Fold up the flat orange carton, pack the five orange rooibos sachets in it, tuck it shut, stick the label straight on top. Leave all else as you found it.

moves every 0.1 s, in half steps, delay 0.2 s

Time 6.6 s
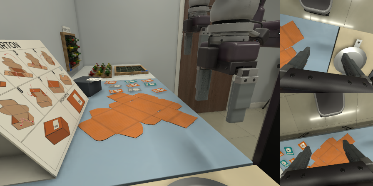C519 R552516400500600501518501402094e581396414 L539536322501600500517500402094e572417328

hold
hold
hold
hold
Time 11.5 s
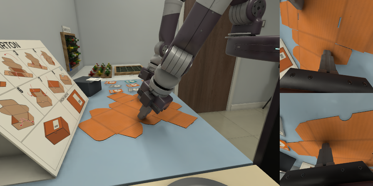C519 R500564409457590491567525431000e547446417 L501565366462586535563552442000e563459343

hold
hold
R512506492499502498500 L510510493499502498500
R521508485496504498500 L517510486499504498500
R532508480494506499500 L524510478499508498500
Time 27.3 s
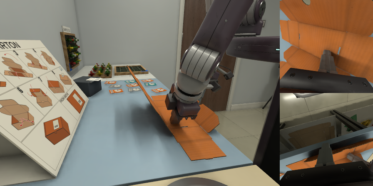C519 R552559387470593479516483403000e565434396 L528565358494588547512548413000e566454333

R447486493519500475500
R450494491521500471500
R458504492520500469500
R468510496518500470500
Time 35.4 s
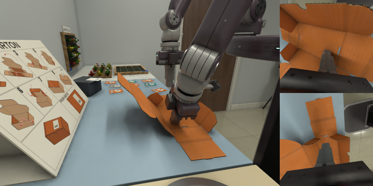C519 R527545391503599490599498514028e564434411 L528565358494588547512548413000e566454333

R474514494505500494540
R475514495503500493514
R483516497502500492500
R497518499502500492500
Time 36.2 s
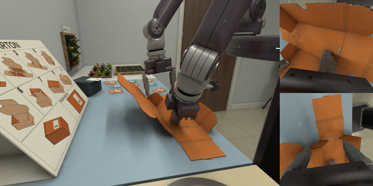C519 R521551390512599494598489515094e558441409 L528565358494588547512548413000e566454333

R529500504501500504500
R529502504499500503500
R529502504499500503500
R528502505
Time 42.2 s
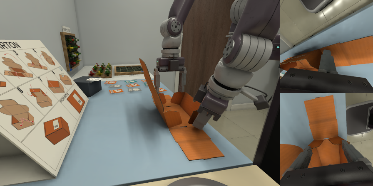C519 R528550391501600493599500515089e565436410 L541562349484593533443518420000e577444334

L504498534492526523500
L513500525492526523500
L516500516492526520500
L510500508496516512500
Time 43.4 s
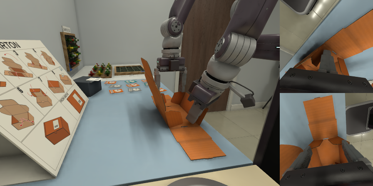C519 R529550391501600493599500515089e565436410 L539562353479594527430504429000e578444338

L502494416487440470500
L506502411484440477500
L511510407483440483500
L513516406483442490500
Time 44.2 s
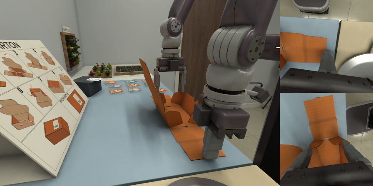C519 R528550391501600493599500515089e565436410 L540564315499600502512502401000e562441319

hold
R504518502500500500460 L498504501
R501518502500500500460 L497510502
R501518502500502500476 L497512502
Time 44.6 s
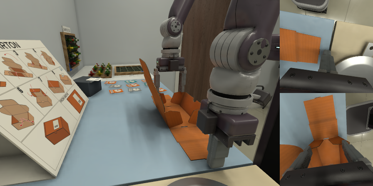C519 R528550391501600493599500515084e565436410 L540564314500600500514500401000e561441320

L497512502500498500500
hold
hold
hold
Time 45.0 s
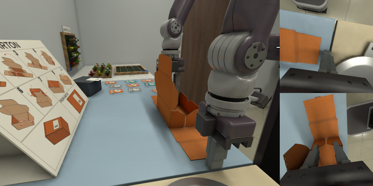C519 R528551391500600493599501515044e564436410 L540566314501600500515500401000e561442320

L498510508
L497506514
L496504519
L498500521
L500490517
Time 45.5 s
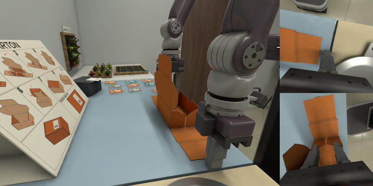C519 R528551391500600493599501515044e565436410 L539566315501600500514499401000e561442321

L500478510
L498472511503500501500
L499470516506500501500
L498470518508500502500
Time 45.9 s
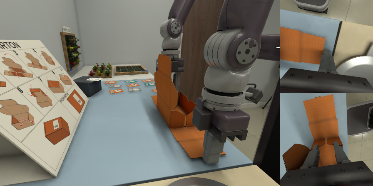C519 R528551391500600493599501515044e565436410 L539564317500600499515499401000e561440322

L499470523509500503500
R503512501499500498500 L497474527511500502500
L498478528510500500500
L498484528510500500500
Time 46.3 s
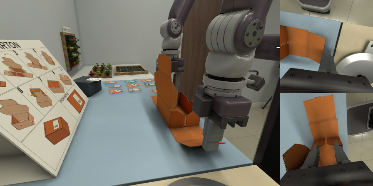C519 R528551391500600493599501515044e564436410 L538556320499600504515504401000e564433323

L499492523510500500500
L502508489
L505524455500500500500
L505542455497500499500
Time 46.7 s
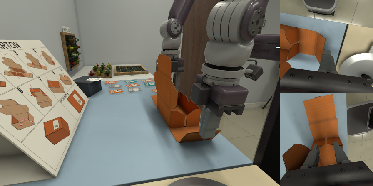C519 R528551391501600493599500515044e565436410 L538554324499599510514511402000e565433322

L505552472496500501500
L502536489
hold
hold
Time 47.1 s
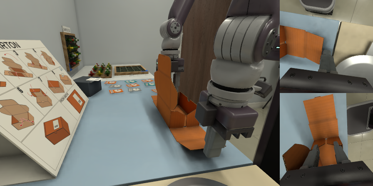C519 R528551391501600493599500515044e565436410 L539563316499600509514509401000e562440318

hold
L500498510502500499510
L498494518506500501508
L500484524515500507500
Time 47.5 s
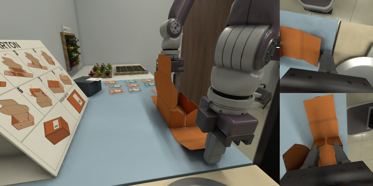C519 R528551391501600493599500515044e565436410 L539563316499600509514509401000e562440318

L499476530524500510500
L498478536527500511500
L496478539526500509500
L493468536523500508500
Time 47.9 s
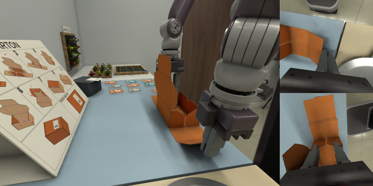C519 R528551391501600493599500515044e564436410 L539559321494598521514522403006e565438316

L495460538520500508500
L495456545515500504500
L492452555511502502500
L492458562
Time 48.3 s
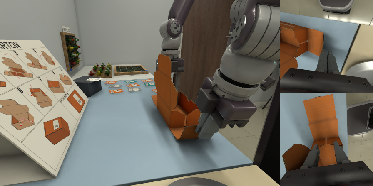C519 R528551391501600493599500515044e564436410 L537554328488593534513535407006e567435316

L492466569503500501500
L490478573497500499500
L490490573494500499500
L491502567489500498500
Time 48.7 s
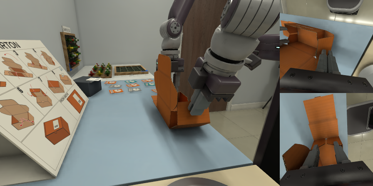C519 R528551391501600493599500515044e564436410 L535544343488592538512539409006e569427328

L492510559484500499500
L494516548483500497500
L495518535483500497500
L498512518
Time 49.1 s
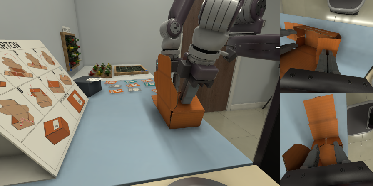C519 R528551391501600493599500515044e565436410 L533545356489595529512530405006e568427341

hold
hold
L501506497512500499500
L501514494522500500500
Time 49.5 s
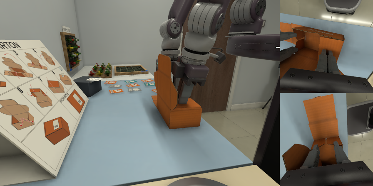C519 R528551391501600493599500515044e565436410 L533547359490597523513524404006e567428344

L500516493526502502500
L500512493524502503500
L500510493519500504500
L500512493511500502500
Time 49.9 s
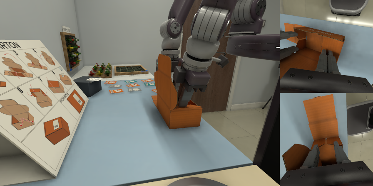C519 R528551391501600493599500515044e564436410 L533550359490592537512538408006e565433337

L500512493501500502500
L501510494494500499500
L501506497494500499500
hold
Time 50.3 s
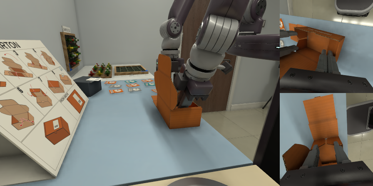C519 R528551391501600493599500515045e564436410 L533552357489590542512544411006e564436334

hold
L502506499497500499500
L502510499
L503512501497500499500
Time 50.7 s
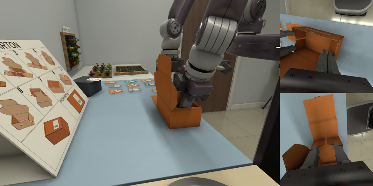C519 R528551391501600493599500515045e564436410 L533553357489591541512542410006e564436335

L501510502
L501510504
L501512504
L501512504
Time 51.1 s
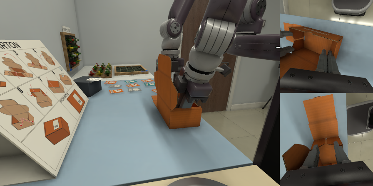C519 R528551391501600493599500515045e564436410 L533554357489591539512540409006e564436335

hold
hold
L502508503490500500500
L503506501478498496500
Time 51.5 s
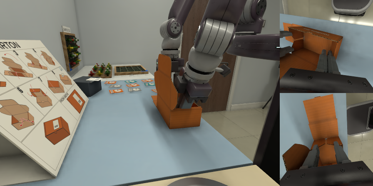C519 R528551391501600493599500515045e564436410 L533554357489592539512540409006e564437336

L503506498469498494500
L504508495467498494500
L503508493465498495500
L503508493466500497500
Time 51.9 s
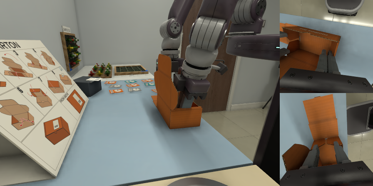C519 R528551391501600493599500515045e565436410 L533555356493597522514523404005e563434343

L502506492469500497500
L500504490473498497500
L500504490483498500500
hold
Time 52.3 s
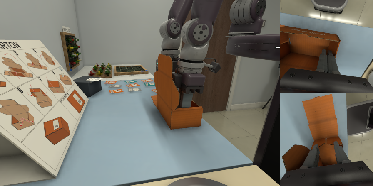C519 R528551391501600492599500515045e565436410 L533556355495600499514500401005e563434352

hold
hold
hold
hold
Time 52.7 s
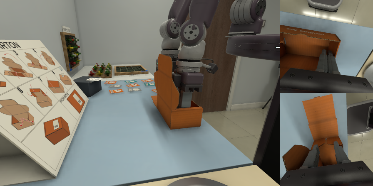C519 R528551391501600492599500515045e564436410 L533556355495600495515495401005e563435353

hold
hold
hold
hold
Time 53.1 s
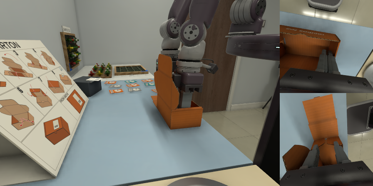C519 R528551391501600492599500515045e565436410 L533556355495600495515495401005e563435353

hold
hold
hold
hold
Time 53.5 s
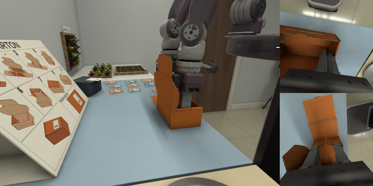C519 R528551391501600492599500515045e565436410 L533556355495600495515495401005e563435353

L501498502504500499500
L501496504510500500500
L499496503
L499494498
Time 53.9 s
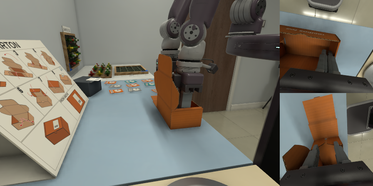C519 R528551391501600492599500515045e564436410 L533556355495600497515498401006e563434352

L502496496494500499500
L502500492490500500500
L503500493492500498500
hold
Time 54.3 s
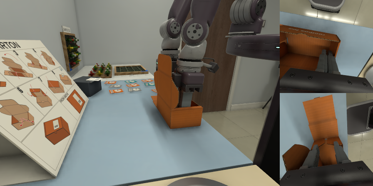C519 R528551391501600493599500515045e564436410 L533556355495600498515498401006e563434352

L502498496
hold
L502500499500500500500
L503500508513502501500
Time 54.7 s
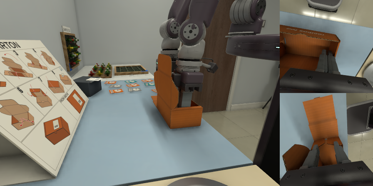C519 R528551391501600492599500515045e564436410 L533556355496600494515495401005e563434353

L501500516526502502500
L497496514529500504500
L498494508531500506500
L498494504531502506500
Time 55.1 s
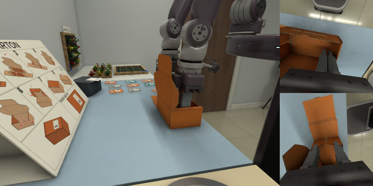C519 R528551391501600493599500515044e564436410 L533556357495600506514507401006e563434350

L496494505531502506500
L497492507536502507500
L499490506543500506500
L499486498536500507500
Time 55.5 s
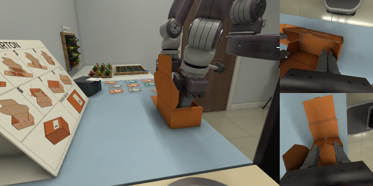C519 R528551391501600493599500515044e564436410 L533555359491594532512533406006e563435340

L499484496521500505500
L503488493503500501500
L503496493491500497500
L501500494489500498500
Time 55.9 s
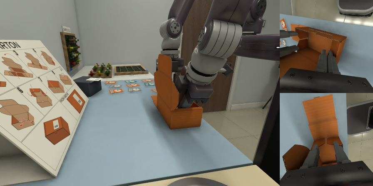C519 R528551391501600493599500515044e564436410 L533552358488588547511548413006e563436333

hold
hold
hold
L502504496497498499500
L504510495492498498500
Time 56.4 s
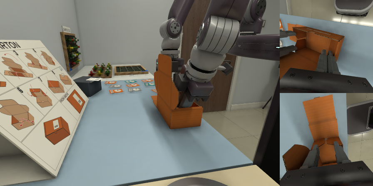C519 R528551391501600493599500515044e564436410 L533552357489590542512544411006e563435334

L503510498
L502508503
L502510506
L502510506
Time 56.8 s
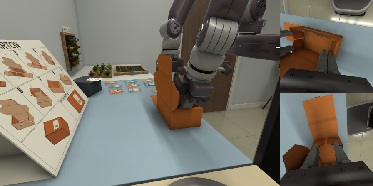C519 R528551391501600493599500515044e564436410 L533554356489591539513540409006e563436335

hold
L501508504
hold
hold
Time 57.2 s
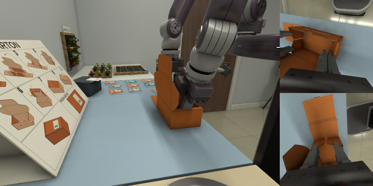C519 R528551391501600493599500515044e564436410 L533554357489592539513540409006e563436335

L500510507
L500512510
hold
hold
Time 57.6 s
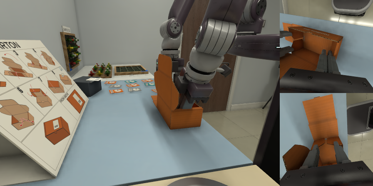C519 R528551391501600493599501515045e564436410 L533555357489592539513540409006e563436336

hold
L503510501486500497500e504502519
L504510495472498495500e506494537
L504510495467498494500
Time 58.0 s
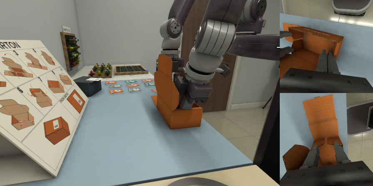C519 R528551391501600493599500515045e565437410 L533555357489592537513538409005e563436337

L504508495468498496500
L503506493468500496500
L503506493471500496500
L501506494472498498500
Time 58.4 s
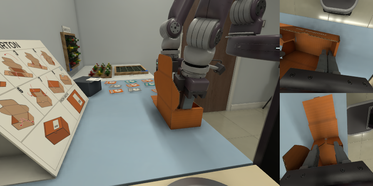C519 R528551391501600492599500515045e565437410 L534556355493599514515515402006e563434346

L500504493474498498500
L501504494484498499500
L501502497
hold
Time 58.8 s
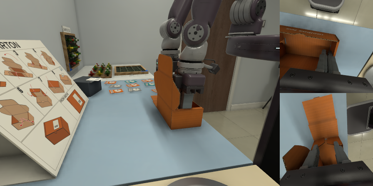C519 R528551391501600492599500515045e565437410 L534556354496600496515497401005e563435352

hold
L501506497
L501510497
L501514497
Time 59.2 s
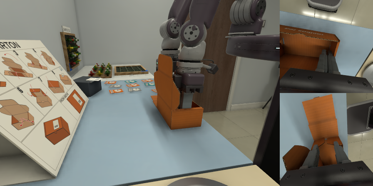C519 R528551391501600492599500515045e565437410 L534557354496600494516495401005e563435352

L501516497
L501516497
hold
hold
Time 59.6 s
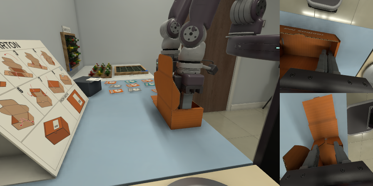C519 R528551391500600492599501515045e565437410 L534557354496600494516495401006e562436353

L501518497498500501500
L501522497497500499500
L501522497497500499500
hold
hold
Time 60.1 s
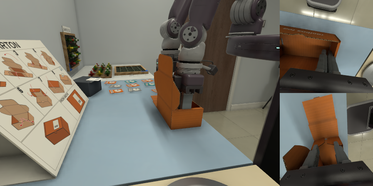C519 R528551391500600492599501515045e564437410 L534557354496600492516493402006e562436353

hold
L501508497503500501500
L501500497506500501500
L501498497
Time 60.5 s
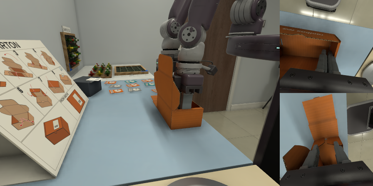C519 R528551391500600492599501515045e565437410 L534557354496600492516493401006e562436353

R505514504
hold
hold
R500500500500500500500
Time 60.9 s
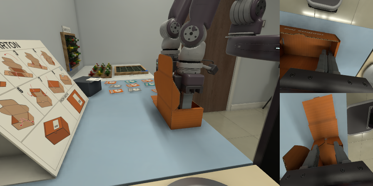C519 R528551391501600492599501515045e565437410 L534557354496600494516495401005e563435353

hold
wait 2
R502498499
hold
hold
